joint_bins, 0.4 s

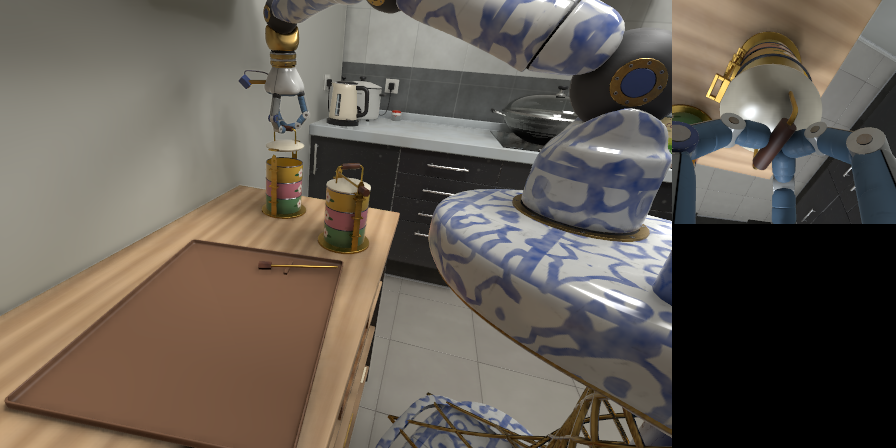R joints -17 65 -41 46 31 75 55, 703 -4 214, 5 -11 -99, 40 -91 12, 7, tips 0 -20 133, 5 4 132, -7 4 132. Torso joints 485. Camera -4 553 375, 61 -67 -42, -71 -70 8

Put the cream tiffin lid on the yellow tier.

133 127 135 134 133 120 115 0 128 128 128 128 128 128 128 128 128 128
